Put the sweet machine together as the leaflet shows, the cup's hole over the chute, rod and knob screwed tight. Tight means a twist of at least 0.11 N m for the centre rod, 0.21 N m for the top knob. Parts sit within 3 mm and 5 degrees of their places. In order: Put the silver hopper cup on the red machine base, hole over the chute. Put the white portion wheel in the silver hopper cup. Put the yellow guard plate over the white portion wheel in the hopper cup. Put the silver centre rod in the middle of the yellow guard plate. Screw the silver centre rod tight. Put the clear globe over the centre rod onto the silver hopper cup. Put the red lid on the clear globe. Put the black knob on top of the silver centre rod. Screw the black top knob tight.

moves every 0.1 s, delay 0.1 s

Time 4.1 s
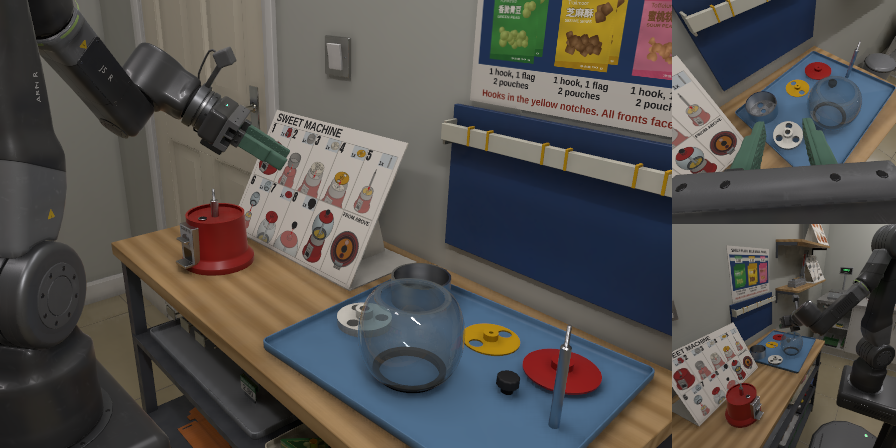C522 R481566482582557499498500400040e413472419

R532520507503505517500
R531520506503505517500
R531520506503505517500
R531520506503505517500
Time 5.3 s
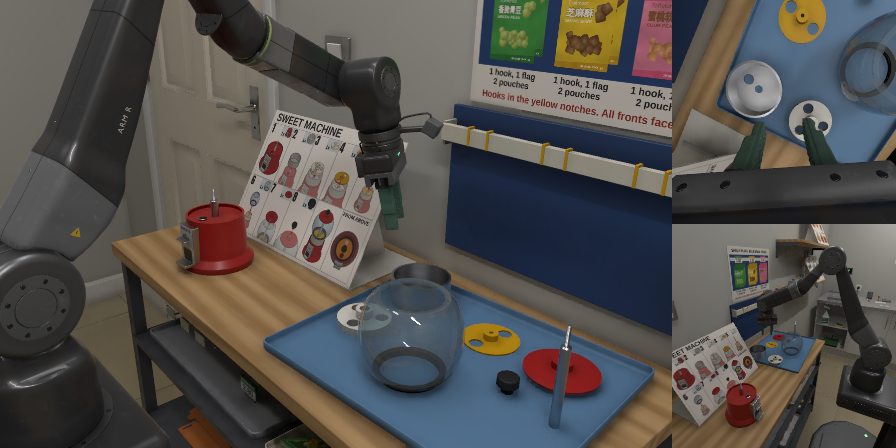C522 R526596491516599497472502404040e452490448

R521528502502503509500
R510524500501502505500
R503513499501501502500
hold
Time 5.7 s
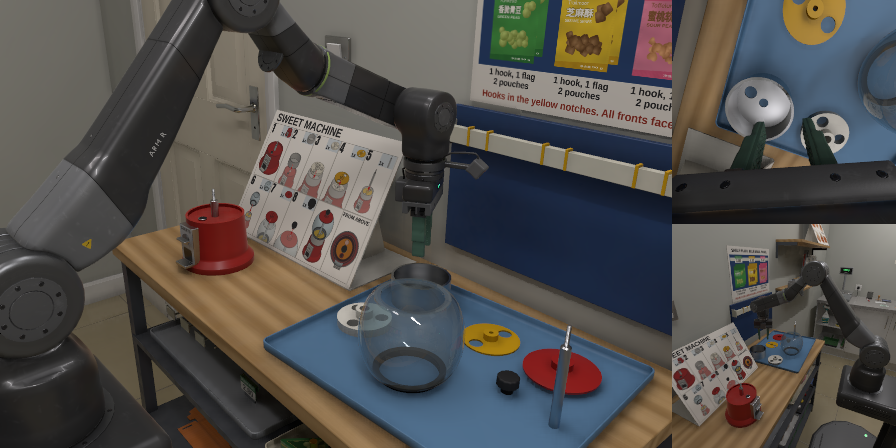C522 R536609493500600500468500405040e466502453

R499499499500500500500
hold
R499502499
R495512496
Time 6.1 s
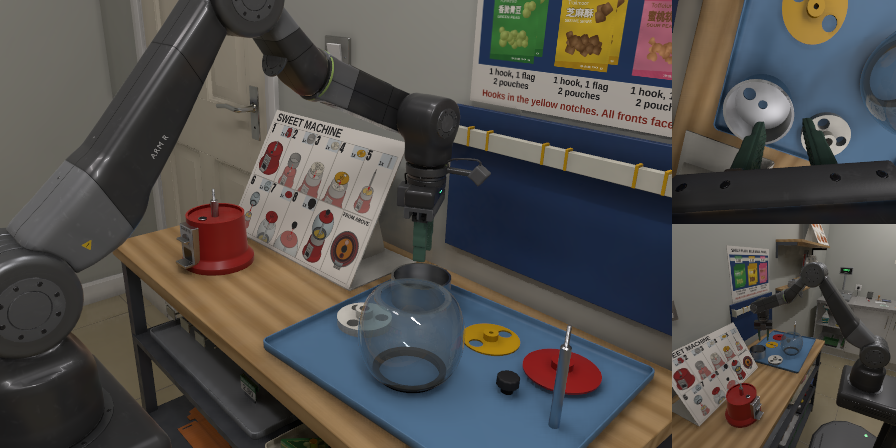C522 R536610492500600500467500405040e467503453

R492524494
R493534494
R496538496
R498533498
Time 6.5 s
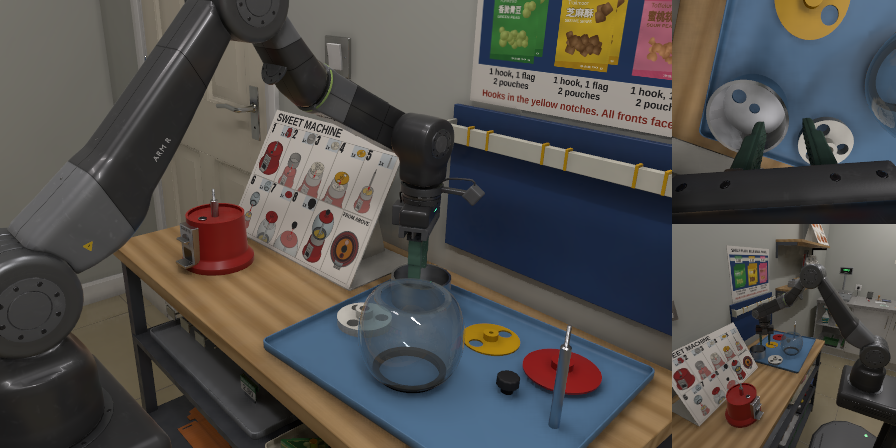C522 R534620491500600500467500405040e469505455

R498523499
R498511499500500499500
R499503499
hold
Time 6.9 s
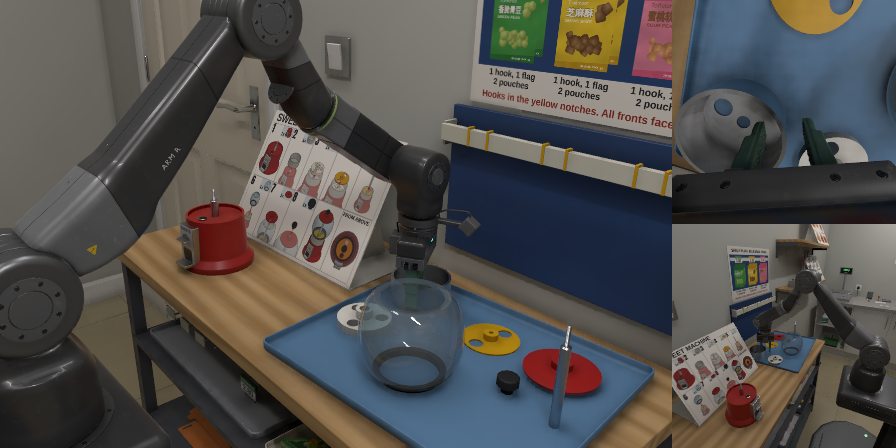C522 R533631490500600500467500405040e472510458

hold
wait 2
R499498500
hold
hold
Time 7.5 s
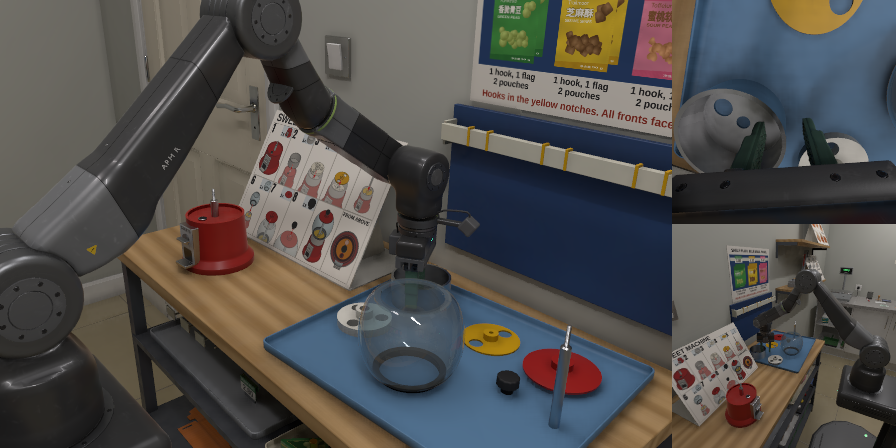C522 R533630490500600500467500405040e472510458

hold
R499499499500500500460
hold
hold
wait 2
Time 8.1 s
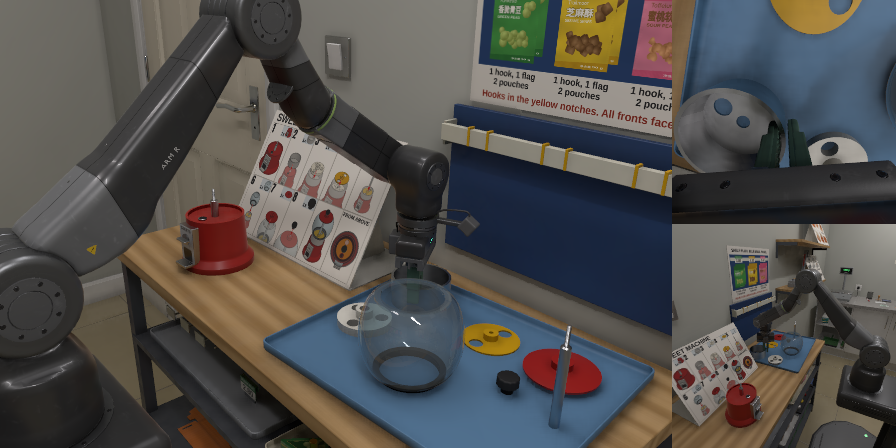C522 R533630490500600500467500405005e472510458

hold
R498492499500501500500
R494478498500504500500
R486468498500509500500
R477467497500514500500
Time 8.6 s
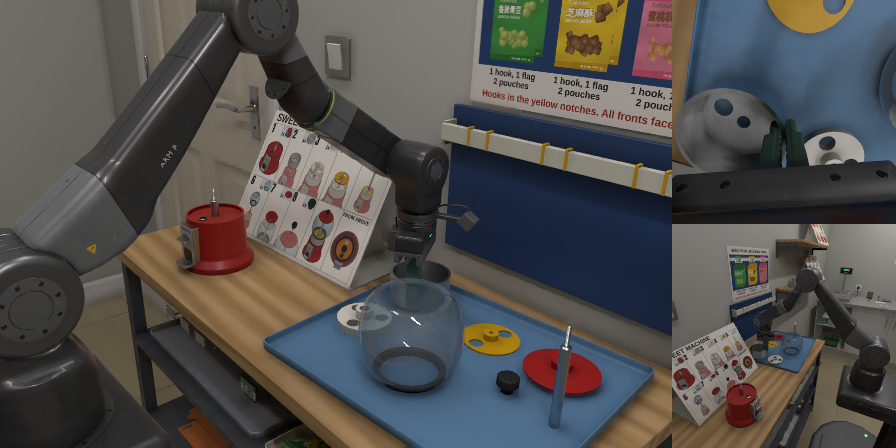C522 R532626490500600499465499406005e470507457

R471471497500517500500
R469474498500518500500
R470477500500519500500
R472480501501519500500
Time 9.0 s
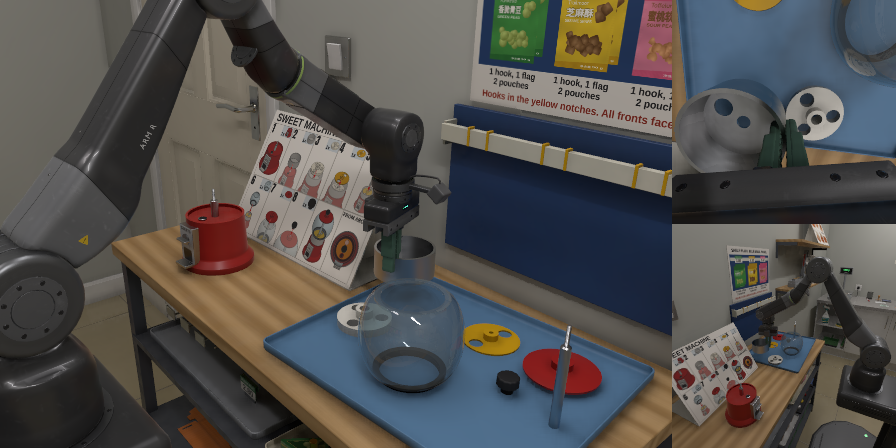C522 R520613489500600499443500418005e459496452

R472482502501518501500
R473482502500518501500
R474483504500518500500
R475484505500518500500
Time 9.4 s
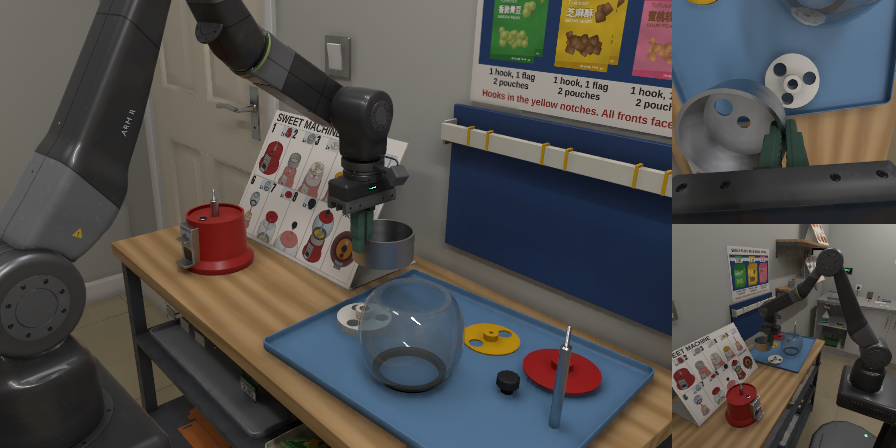C522 R508605490500600499422500438005e449489448

R475485505500518500500
R475485506500518500500
R476486506500518500500
R477486507501518500500
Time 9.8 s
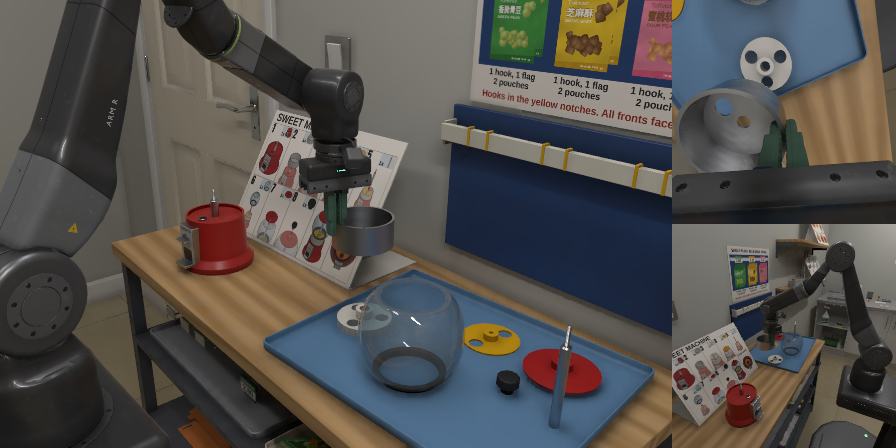C522 R497599493500600499407500462005e441485445

R477487508501518500500
R477487508500518500500
R477488509500518501500
R478488511500518501500
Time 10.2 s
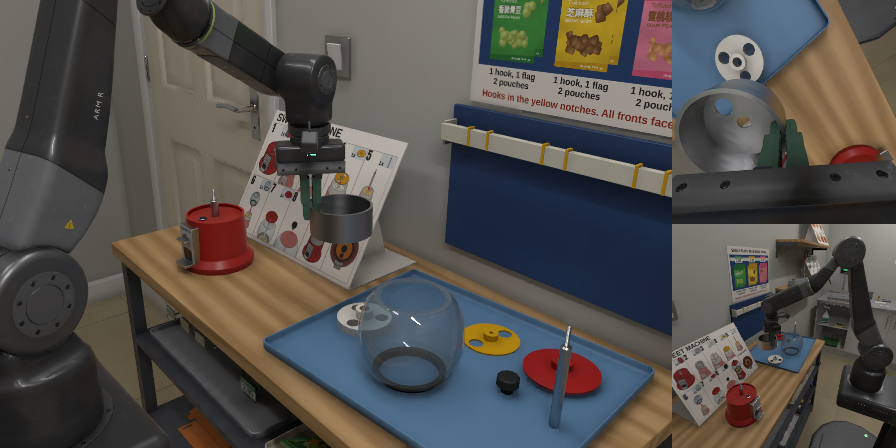C522 R487594496500600499401500490005e434482443

R479489511500518500500
R479489512500518500500
R479489512501518500500
R479490513501518500500
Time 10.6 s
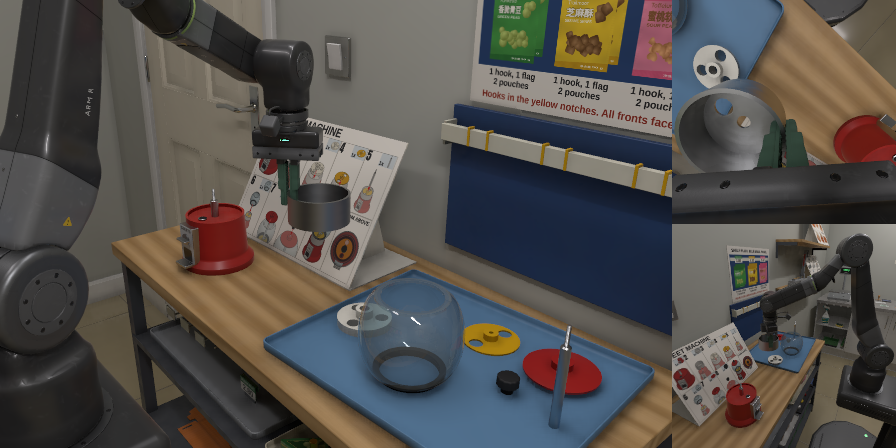C522 R478589502500600499402500518005e429480442

R480491514500518500500
R480491515500518500500
R481491516500518500500
R481491517500518500500
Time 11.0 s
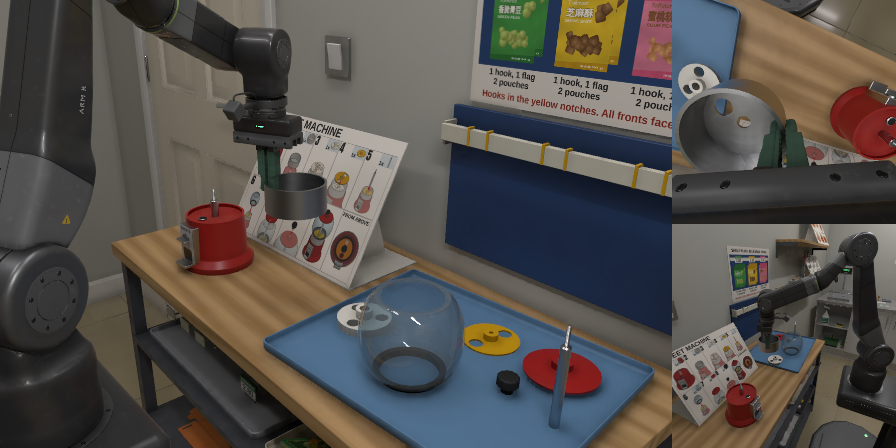C522 R469585509500600499411500545005e425480442

R482492518500518500500
R482493519500518500500
R482493520500518500500
R483494520500518500500
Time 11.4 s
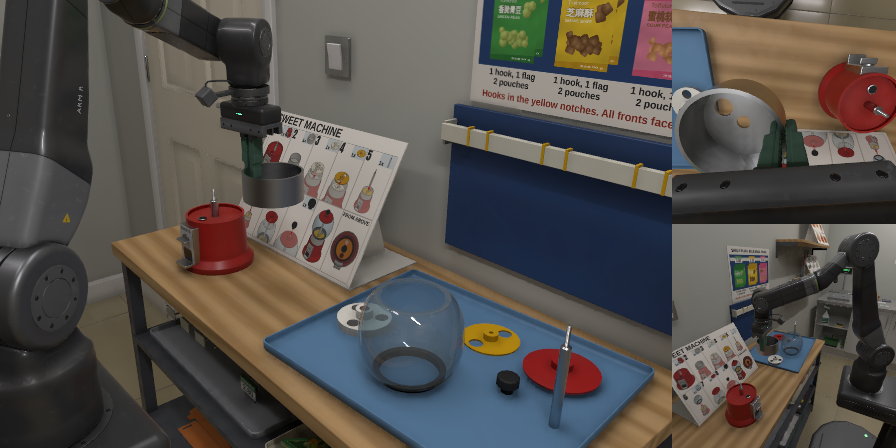C522 R461582517500600499427500568005e422480445

R483495522501518500500
R484495524501518500500
R484495525500518500500
R485497526500518500500
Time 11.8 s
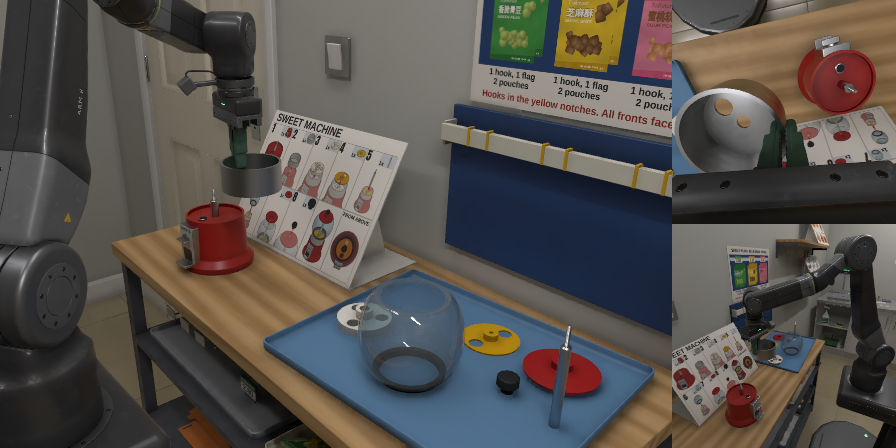C522 R453580528500600500449500586005e420483451

R486499528500518500500
R486500530500518500500
R487502532500518500500
R488505535500518500500
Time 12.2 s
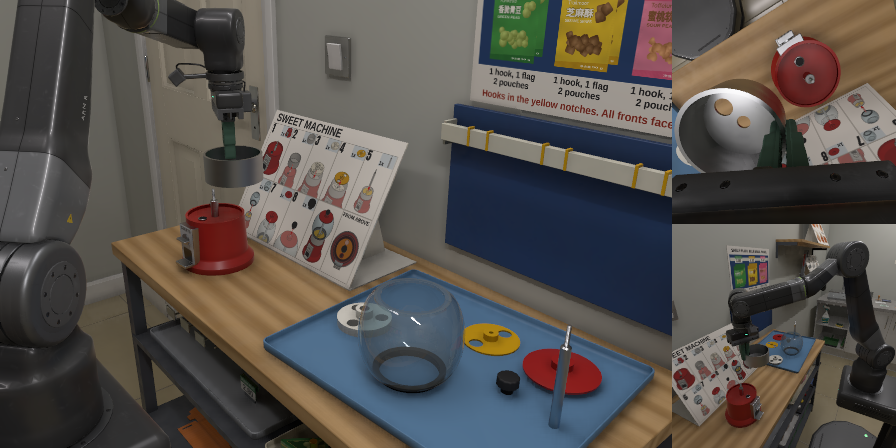C522 R447580541500600499475501597005e418488460

R491510531501516500500
R494516523501512500500
R497514513500508500500
R499506504
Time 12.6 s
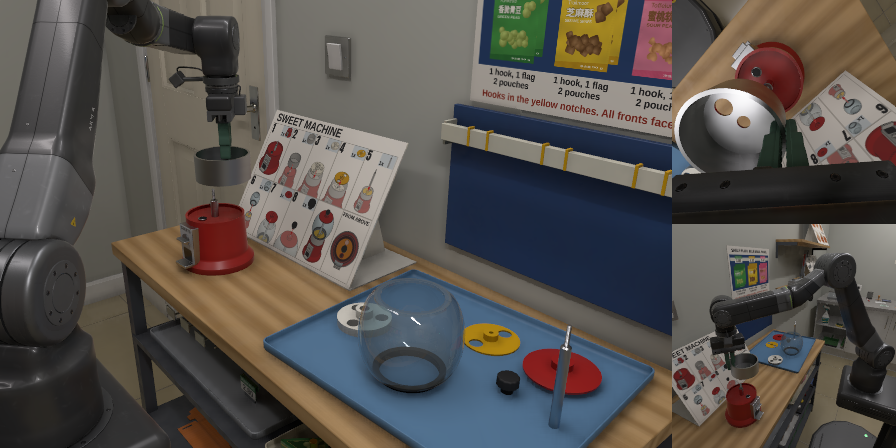C522 R443585555500600500499500600005e417496471

hold
R500498498
hold
R495499502
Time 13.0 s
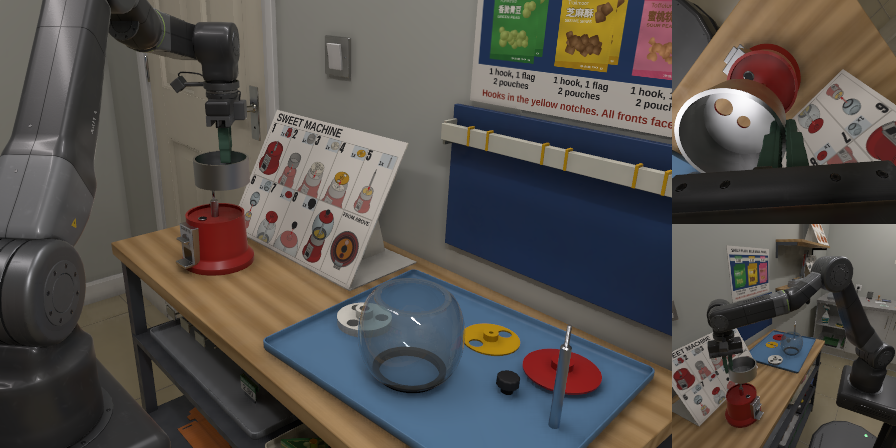C522 R443586557500600500502500600005e417497473

R487499507
R485506509501500500500
R488516506
R494520502
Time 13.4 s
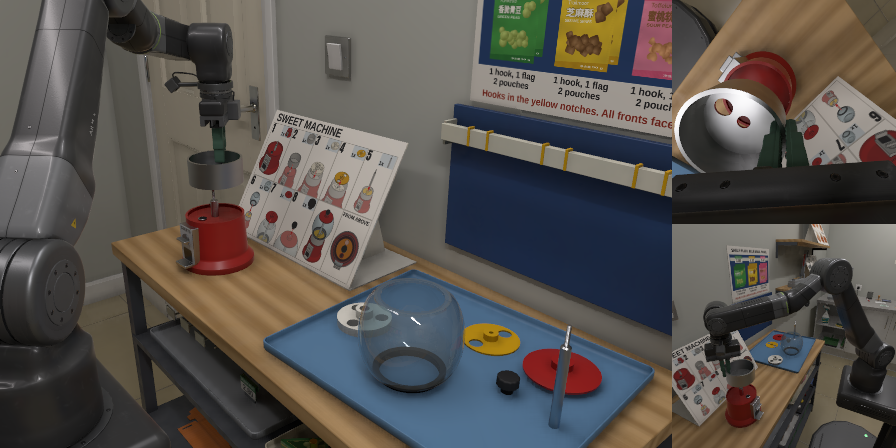C522 R438588560500600500502500600005e415499475

R498518500500499501500
R500512499
R500504498500500500500
hold
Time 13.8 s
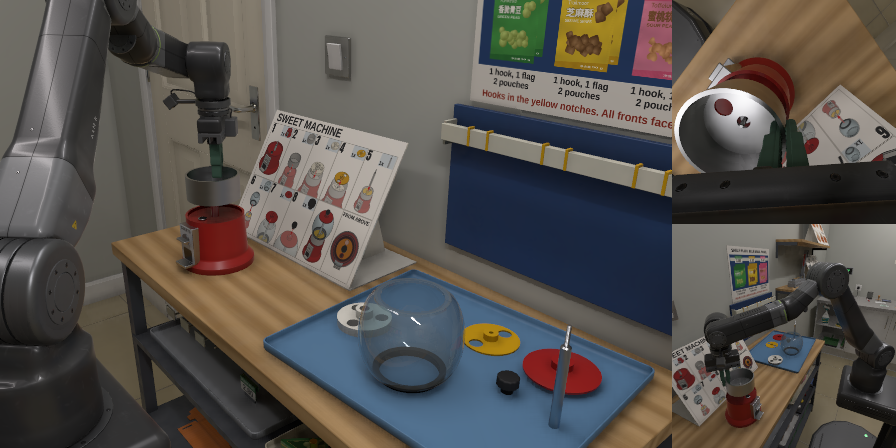C522 R437596561499600500501500600005e415501478

hold
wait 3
R501498498
hold
hold
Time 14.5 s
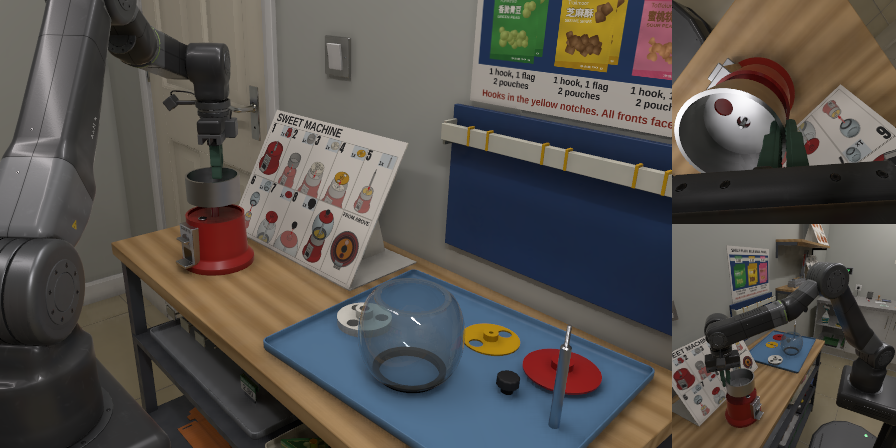C522 R437596561499600501501499600005e415501478

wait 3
R499499499
R499502499
R500504498
R500504498499500500500
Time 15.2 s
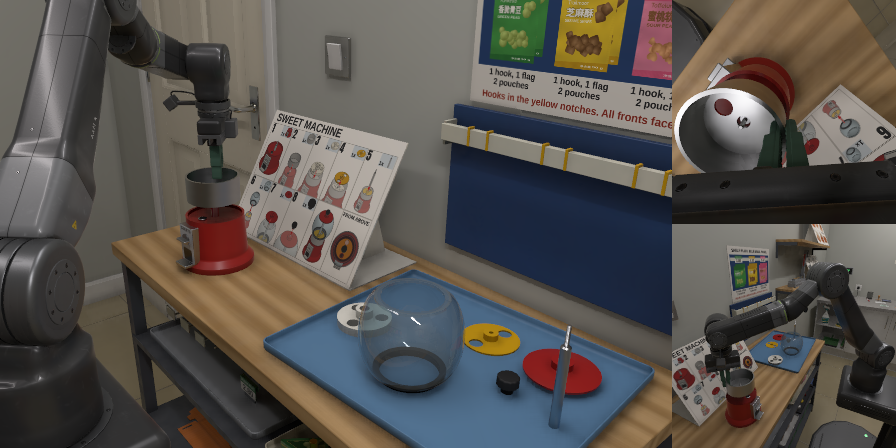C522 R437597561499600501501499600005e415501478

R500503498
R500505498
R500504498
R500504498
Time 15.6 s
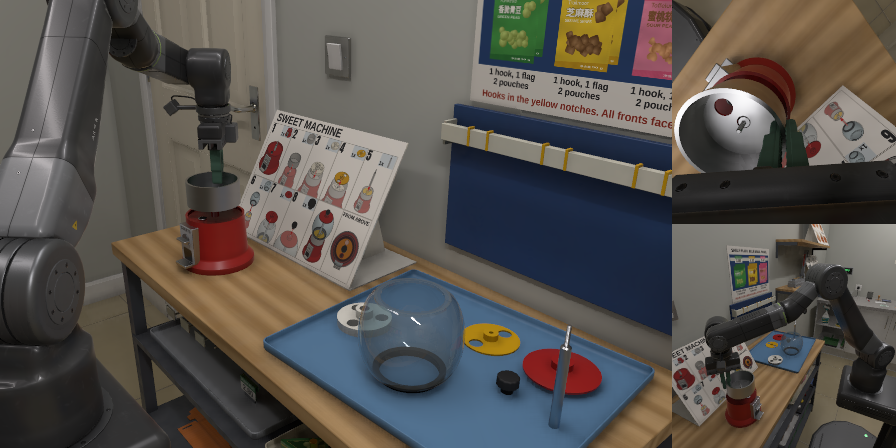C522 R437599561499600500501500600005e415502479

R500504498
R500504498
R500504498
R500504498
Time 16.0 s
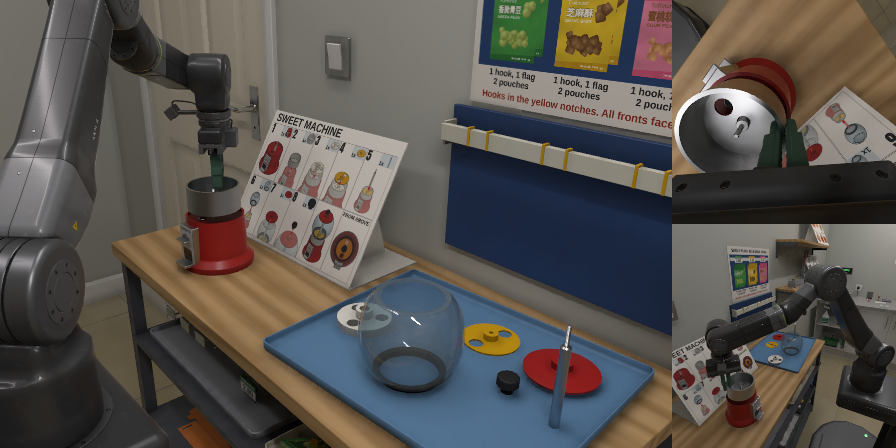C522 R437602561499600500501500600005e415503480

R500503498
R500503498
R500504499
R500504499
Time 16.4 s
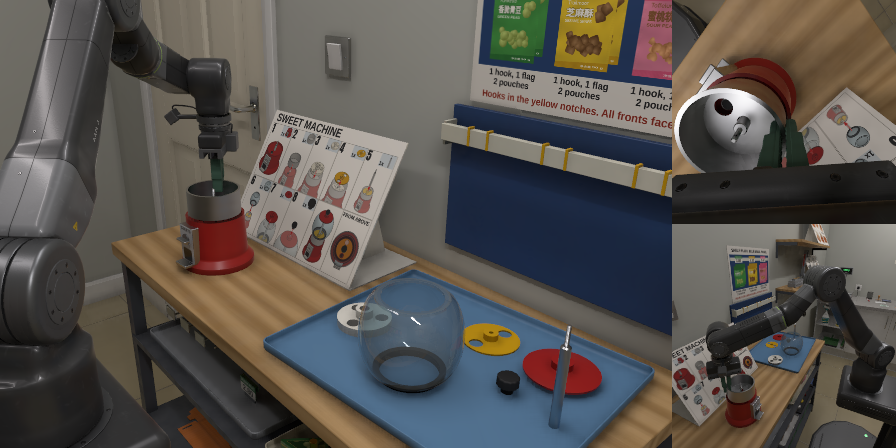C522 R437604561499600500501500600005e415504480

R500504498
R500504498
R500502498
hold
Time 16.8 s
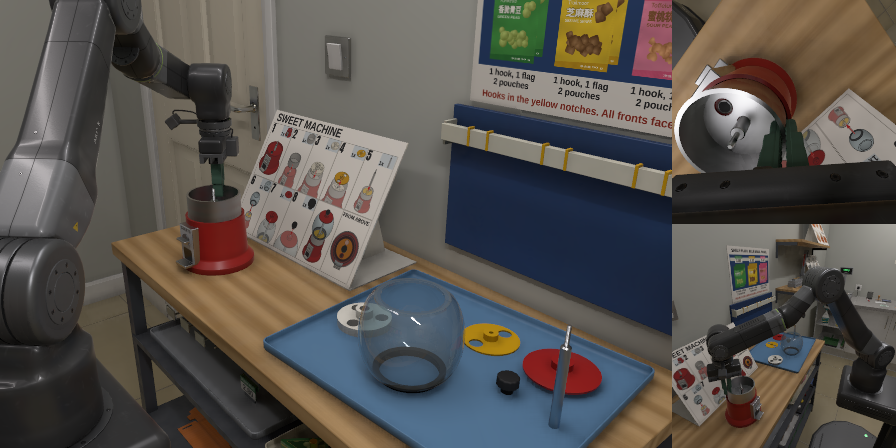C522 R437606561500600500501500600005e415505481

hold
hold
R500499498501500500517
hold
hold
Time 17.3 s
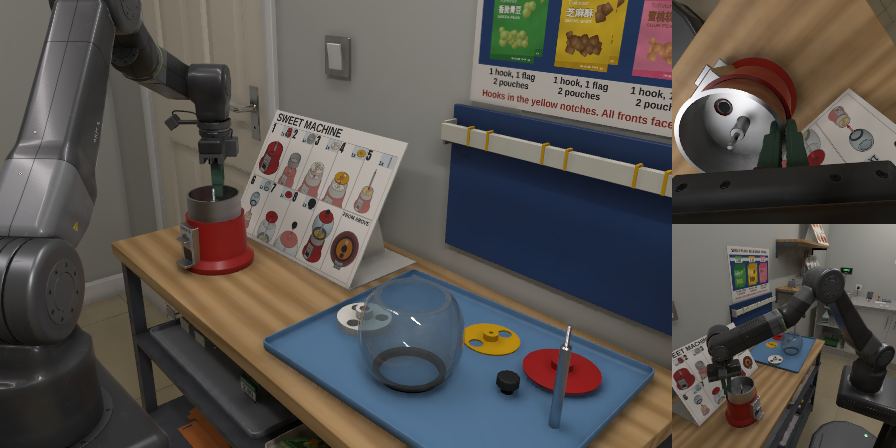C522 R437606561500600500501500600005e415504481

hold
R500499499
hold
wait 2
R500483499
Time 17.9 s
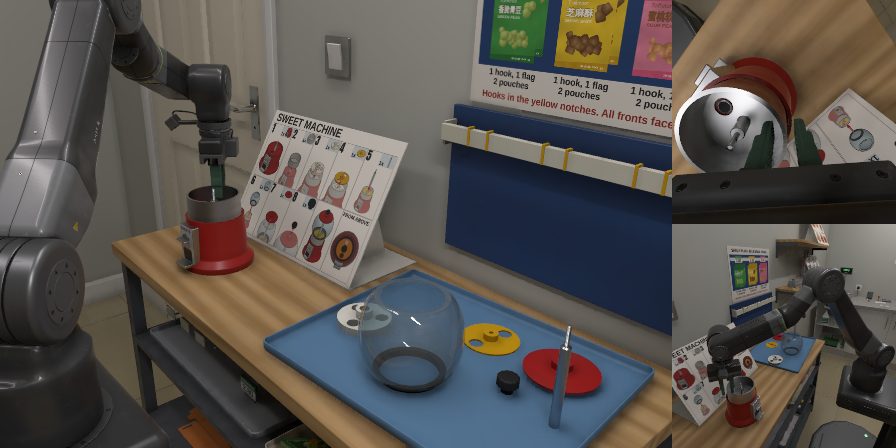C522 R437606561500600500501500600022e415504481

R501468497500501500500
R505465491504504503500
R510471484507508505539
R514481478508512507500
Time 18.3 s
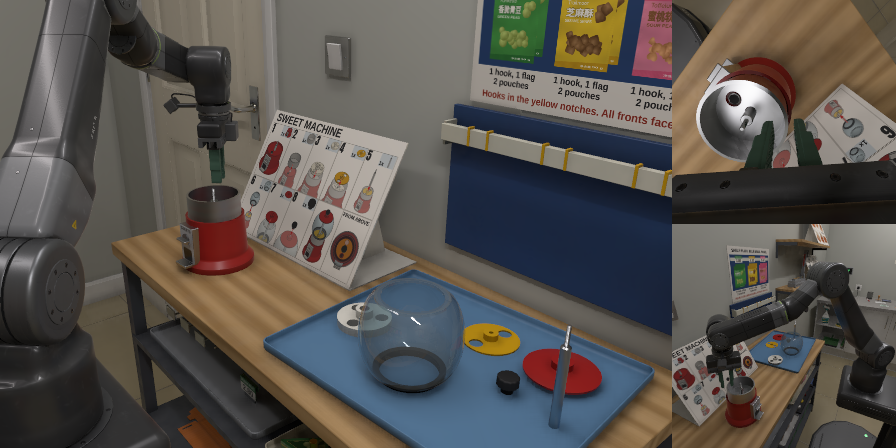C522 R438596559498600503504497600022e416499476

R515492474507515508500
R516498474506515508500
R515499476506515508500
R515500477506516507500
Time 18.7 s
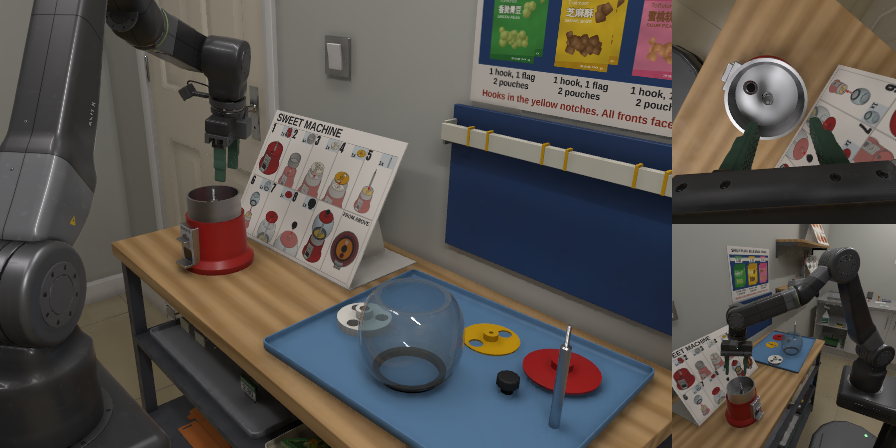C522 R444591549489598515526488596061e420490464

R514501478506516507500
R513501480507516507500
R513501481507516506500
R513501481506516506500
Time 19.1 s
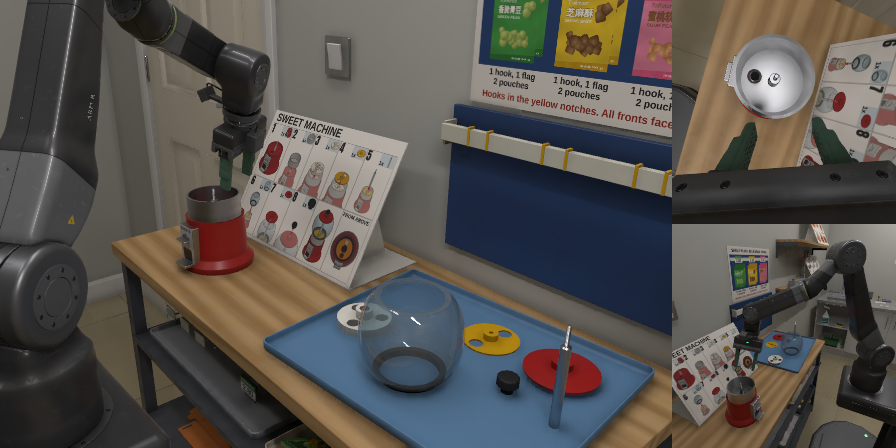C522 R450592540483594529550483585061e424485454

R513502481505516506500
R513502482505517505500
R513502482506517505500
R513502482506517505500
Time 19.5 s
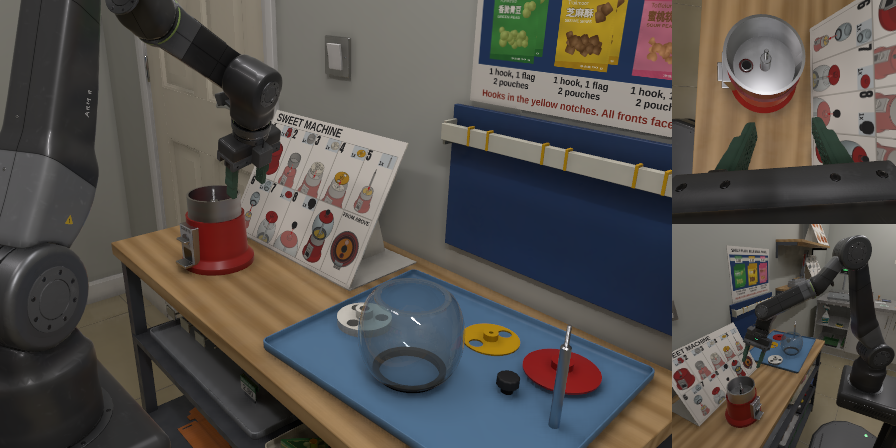C522 R456593532484590541571481568061e426482447

R513502483505517505500
R513502483505517505500
R513503483505517504500
R513503483505517504500
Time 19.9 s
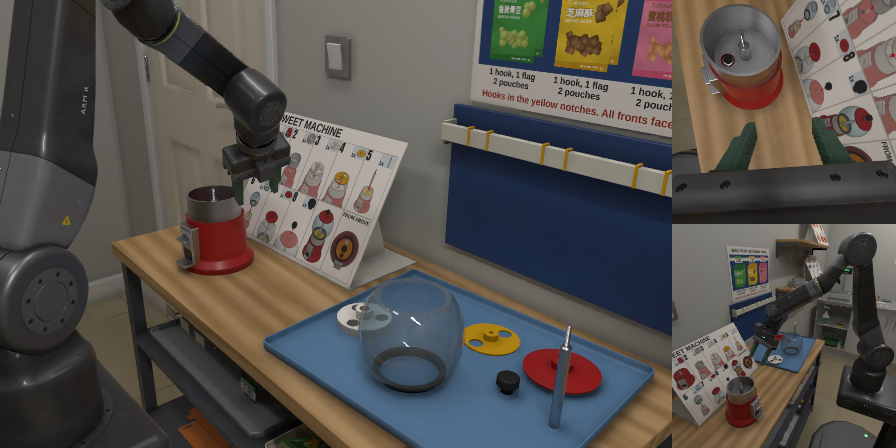C522 R462595525490585552588483545061e427479441

R513503483505517504500
R513503483505517503500
R514503483504518503500
R514503482504518503500
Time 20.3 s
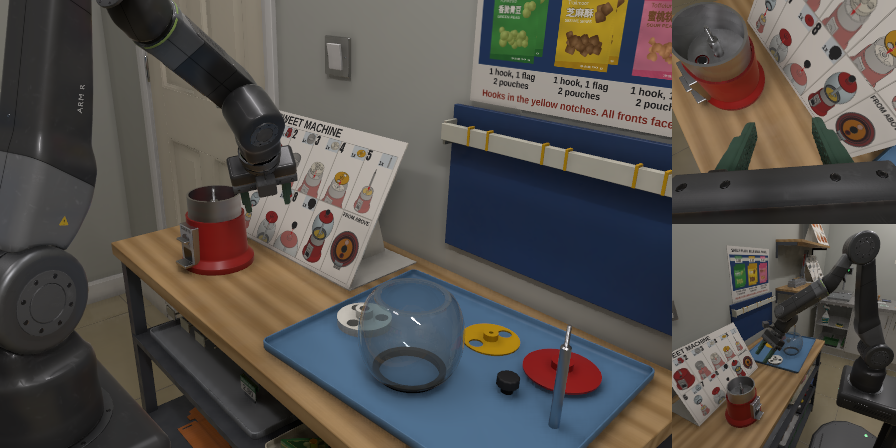C522 R468596517500580560597486519061e428478436

R514504482504517503500
R514505482504517503500
R515505482504518503500
R515505481503518502500
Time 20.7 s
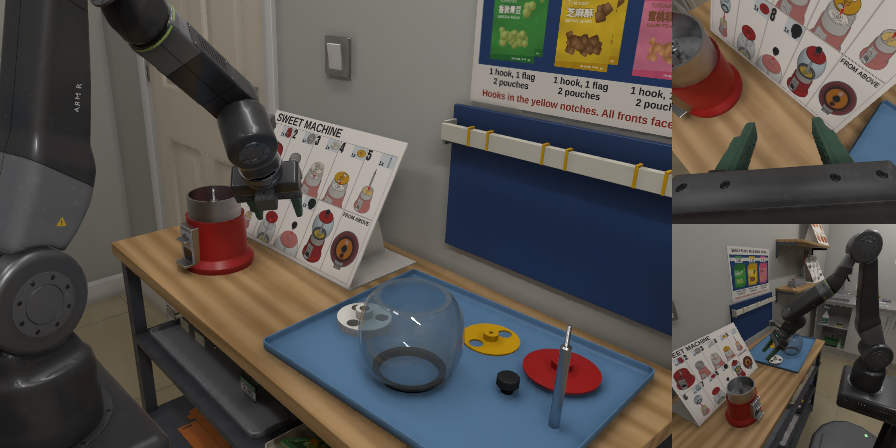C522 R474598510513576563599490491061e428477433

R515505481503518502500
R515506481503518502500
R515506480502518502500
R516506479502519501500
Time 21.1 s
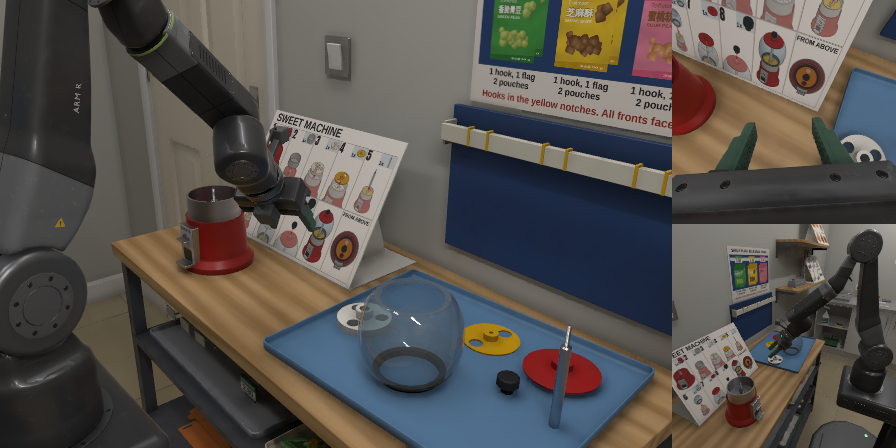C522 R481601502528574561593495464061e429477432

R515507479502518501500
R513507482502515501500
R511507485501512500500e507502500
R509506487501510500500e508501498
